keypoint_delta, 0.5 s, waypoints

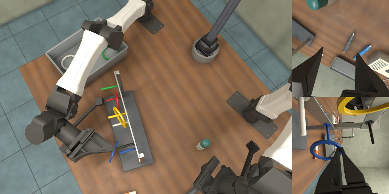R -97 704 98, 80 12 -59, 16 -99 3, 7. L 199 717 18, -39 92 0, 64 27 -72, 75. Camera 845, 1 94 34, 100 -1 0

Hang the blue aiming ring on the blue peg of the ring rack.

R501502500501493500498506500
